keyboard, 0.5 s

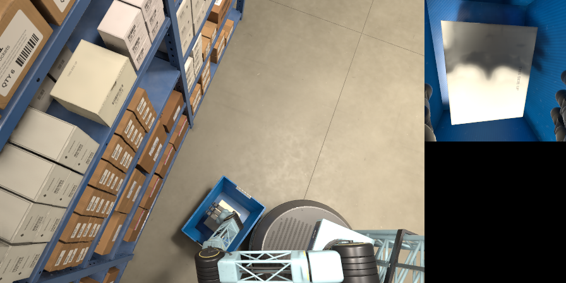R 75 2028 72, -15 98 12, -76 -20 61, 152, tips 0 -99 172, 30 96 175, 0 96 175, -30 96 175. Camera 2203, 1 97 26, 100 -1 0

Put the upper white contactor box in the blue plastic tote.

> d1 r107 s6
